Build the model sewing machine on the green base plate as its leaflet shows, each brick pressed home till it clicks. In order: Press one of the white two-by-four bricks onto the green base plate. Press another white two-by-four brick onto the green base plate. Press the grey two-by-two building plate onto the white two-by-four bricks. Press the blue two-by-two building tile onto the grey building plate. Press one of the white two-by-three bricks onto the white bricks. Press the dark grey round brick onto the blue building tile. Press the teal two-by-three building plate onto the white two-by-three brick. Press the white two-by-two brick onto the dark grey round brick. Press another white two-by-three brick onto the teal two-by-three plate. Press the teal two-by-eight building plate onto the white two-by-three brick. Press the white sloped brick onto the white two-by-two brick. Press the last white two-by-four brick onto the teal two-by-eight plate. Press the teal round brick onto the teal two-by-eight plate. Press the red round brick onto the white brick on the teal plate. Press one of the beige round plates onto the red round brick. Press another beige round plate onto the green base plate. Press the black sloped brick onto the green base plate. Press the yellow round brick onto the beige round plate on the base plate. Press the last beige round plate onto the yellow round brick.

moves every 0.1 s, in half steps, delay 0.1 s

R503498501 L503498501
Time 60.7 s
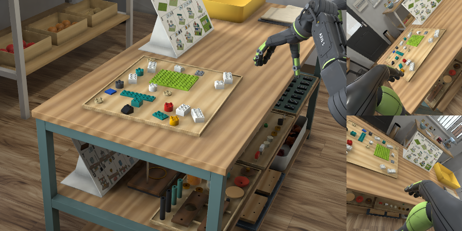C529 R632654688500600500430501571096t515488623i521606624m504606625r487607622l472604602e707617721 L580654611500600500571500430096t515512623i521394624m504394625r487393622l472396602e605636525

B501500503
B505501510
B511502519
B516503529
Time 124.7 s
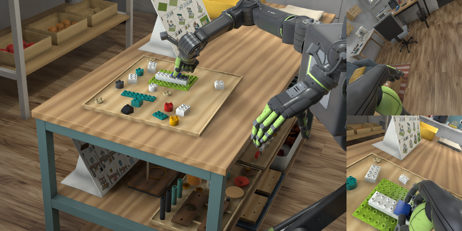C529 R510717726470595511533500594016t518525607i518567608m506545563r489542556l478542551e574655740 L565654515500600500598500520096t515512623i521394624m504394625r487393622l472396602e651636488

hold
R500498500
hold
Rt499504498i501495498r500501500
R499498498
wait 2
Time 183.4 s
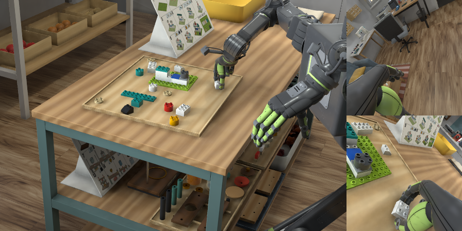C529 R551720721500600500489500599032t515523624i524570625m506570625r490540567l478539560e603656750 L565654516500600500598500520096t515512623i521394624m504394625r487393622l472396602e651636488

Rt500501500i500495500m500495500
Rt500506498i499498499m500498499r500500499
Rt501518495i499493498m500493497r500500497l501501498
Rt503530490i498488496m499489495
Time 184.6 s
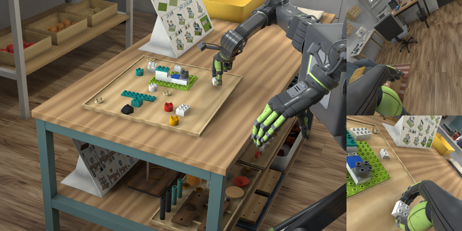C529 R546714721500600500495500600026t515527624i524567625m506567625r490540559l479540554e596654749 L565654516500600500598500520096t515512623i521394624m504394625r487393622l472396602e651636488

R420456505499536498500
R420458505499534498500r500501499l500501498
R420462505500532500500
R422470505501530502500e429470461
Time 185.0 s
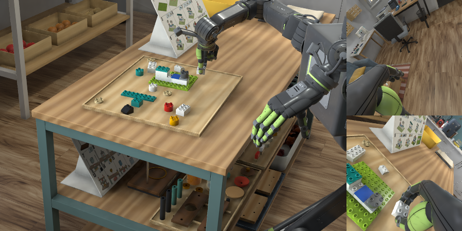C529 R530705722501600499519501598026t515527624i524567625m506567625r490541557l478541552e583649745 L565654516500600500598500520096t515512623i521394624m504394625r487393622l472396602e651636488

R441492504501522502500r499501499e450476470
R465514503501510502500
R486516501500504500500
R496506501
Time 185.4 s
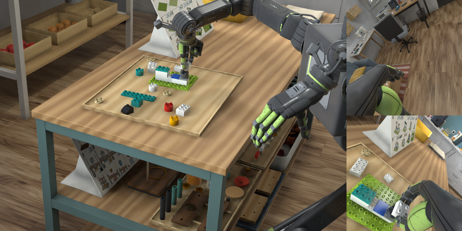C529 R517703723500600499534501594026t515527624i524567625m506567625r490542556l478542551e572645738 L565654515500600500598500520096t515512623i521394624m504394625r487393622l472396602e651636488

hold
hold
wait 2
R502498499
R503496501
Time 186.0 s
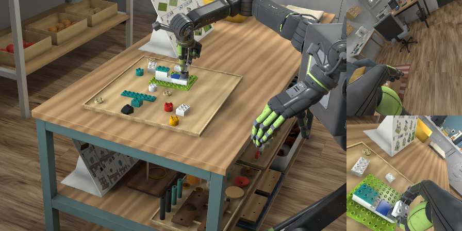C529 R517704723500600499535501594026t515527624i524567625m506567625r490542556l478542551e571645738 L565654515500600500598500520096t515512623i521394624m504394625r487393622l472396602e651636488

hold
R502498499
hold
hold
R500500500502500499500
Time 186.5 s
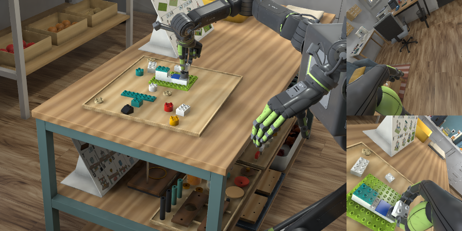C529 R517704723500600499535501594026t515527624i524567625m506567625r490542556l478542551e572645738 L565654515500600500598500520096t515512623i521394624m504394625r487393622l472396602e651636488

R500504500504500500500
R502506499
R502506499
R500504500t502529490r500501499
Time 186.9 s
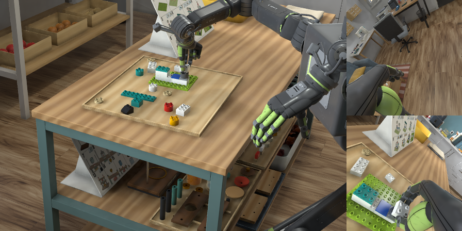C529 R517705723500600501535499594026t515527624i524567625m506567625r490542556l478542551e571645738 L565654515500600500598500520096t515512623i521394624m504394625r487393622l472396602e651636488

hold
hold
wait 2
R500500500
R501502502
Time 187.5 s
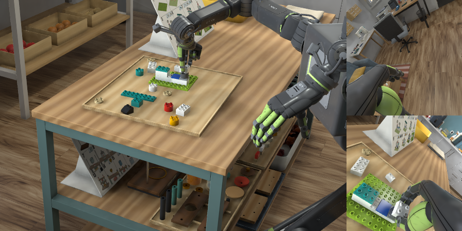C529 R517706723500600501535499594026t515527624i524567625m506567625r490543556l478542551e571645738 L565654515500600500598500520096t515512623i521394624m504394625r487393622l472396602e651636488

R501506502
R502510499
R502514499
R500520500
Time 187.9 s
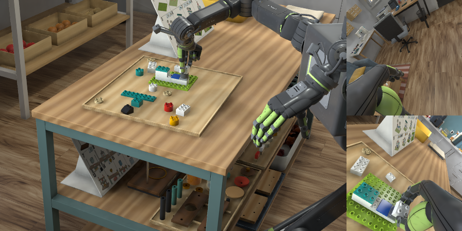C529 R517707723499600501535499594026t515527624i524567625m506567625r490543556l478542551e571646738 L565654515500600500598500520096t515512623i521394624m504394625r487393622l472396602e651636488

R500524500
hold
hold
R500510500
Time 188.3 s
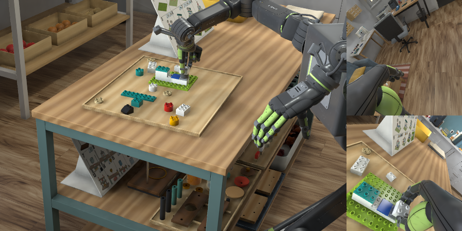C529 R517708723499600502535499594025t515527624i524567625m506567625r490543556l478542551e571646738 L565654515500600500598500520096t515512623i521394624m504394625r487393622l472396602e651636488

R500502500
R500500500
hold
hold
